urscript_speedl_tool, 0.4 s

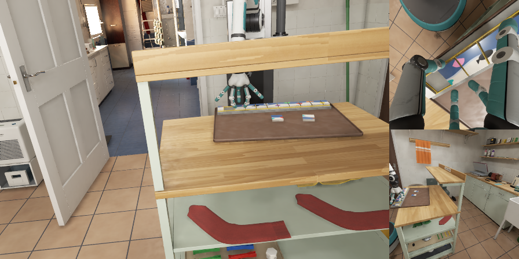R 181 448 1384, 0 100 0, -8 0 -100, 66, tips 0 -42 146, 110 -36 132, 23 33 146, -23 33 146, -111 -36 131. Base. Camera 496, -3 38 92, 100 9 0

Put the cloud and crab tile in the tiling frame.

speedl(in_tool([0.053, 0.029, -0.020, 0.00, 0.00, -0.54]), a=5)
rq_move(118)
set_thumb([0.000, -0.012, 0.003])
set_index([0.004, -0.001, -0.005])
set_middle([0.008, 0.011, 0.003])
set_ring([-0.009, 0.010, 0.003])
set_little([-0.004, -0.001, -0.004])
set_base([0.000, 0.000, 0.000])
